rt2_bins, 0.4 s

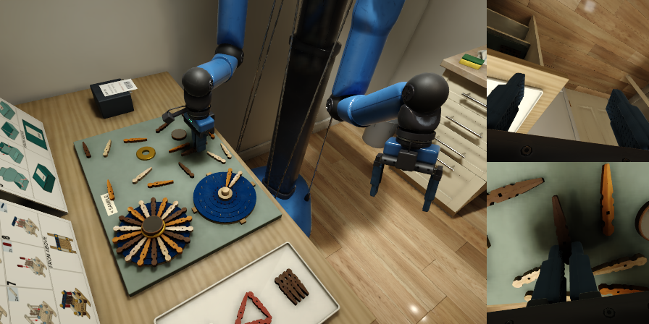R 383 -86 51, 1 0 -100, -27 -96 0, 11. L 325 460 201, 29 29 -91, -4 96 29, 94. Base. Camera 873 402 693, -59 -38 -72, -61 79 8

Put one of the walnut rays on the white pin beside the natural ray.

0 127 196 138 129 128 136 255 128 128 128 128 128 128 0 128 128 128
